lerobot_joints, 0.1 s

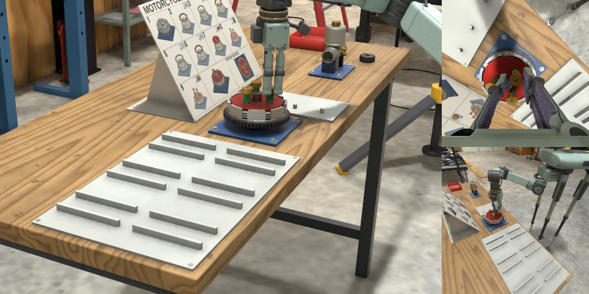R joints 27 103 -73 103 -73 103 -161, 647 209 106, 0 0 -100, -87 49 0, 30. Torso joints 619. Base. Camera -447 1326 626, 69 -61 -40, -66 -75 2
{"j1.pos": 27.0, "j2.pos": 103.2, "j3.pos": -73.2, "j4.pos": 102.7, "j5.pos": -72.9, "j6.pos": 103.0, "j7.pos": -161.2, "grip.pos": 25, "t1.pos": 618.5, "forward.pos": 0.0, "left.pos": 0.0, "turn_left.pos": 0.0}

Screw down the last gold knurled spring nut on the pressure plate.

{"j1.pos": 26.9, "j2.pos": 103.2, "j3.pos": -73.1, "j4.pos": 102.8, "j5.pos": -73.0, "j6.pos": 103.0, "j7.pos": -161.8, "grip.pos": 25, "t1.pos": 618.6, "forward.pos": 0.0, "left.pos": 0.0, "turn_left.pos": 0.0}
